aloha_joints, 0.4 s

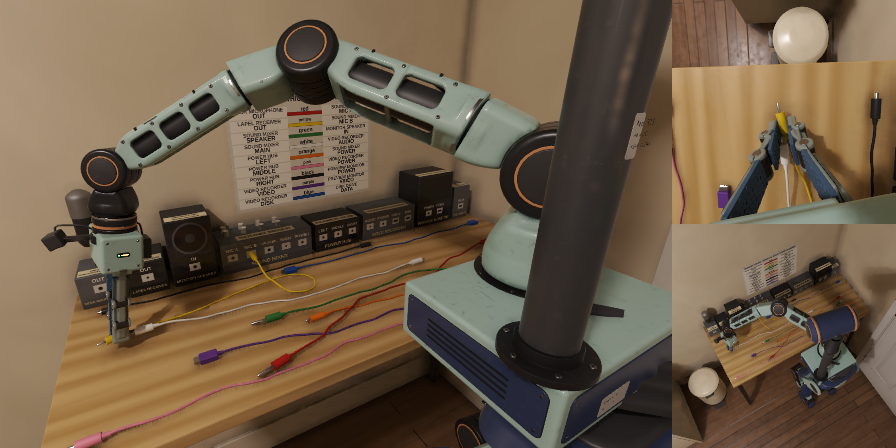R joints -31 64 39 67 -33 53 -36, 416 536 41, -4 18 -98, 97 24 0, 12. Torso joints 316. Base. Camera -237 444 437, 82 -43 -36, -47 -88 -2
[-0.535, 1.125, 0.677, 1.172, -0.578, 0.919, -0.621, 0.09, 0.316, 0.000, 0.000, 0.000]

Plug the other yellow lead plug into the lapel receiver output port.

[-0.543, 1.159, 0.663, 1.162, -0.587, 0.892, -0.623, 0.20, 0.316, 0.000, 0.000, 0.000]
